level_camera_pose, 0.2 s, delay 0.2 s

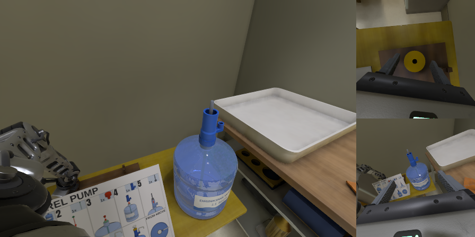R 338 113 20, -35 33 87, 93 11 34, 110. L -536 668 361, -46 89 -3, -7 0 100, 79. Base. Head 34 32. Camera 1266, 0 53 85, 100 0 0
R585528255465533587593511534110 L366667340454589497493500600079 B500500500 E500500

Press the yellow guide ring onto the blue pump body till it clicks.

R584528255 L366673340453588497493500600079 E499500
